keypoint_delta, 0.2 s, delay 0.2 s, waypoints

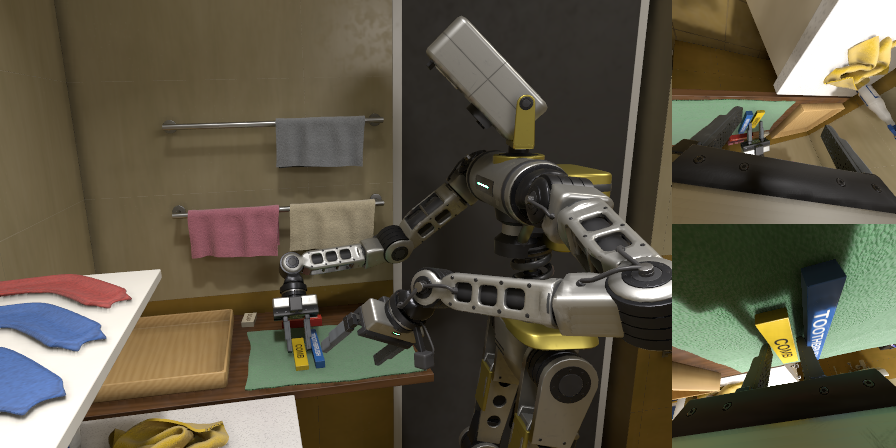R -107 549 1064, 11 79 -61, 99 -1 17, 35. L 21 417 783, -61 70 37, -78 -46 -42, 110. Base. Camera 571, -1 23 97, 100 3 0

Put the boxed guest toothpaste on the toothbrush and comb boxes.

R501492499498500501498500500 L500501499500498502500498502 B500500500
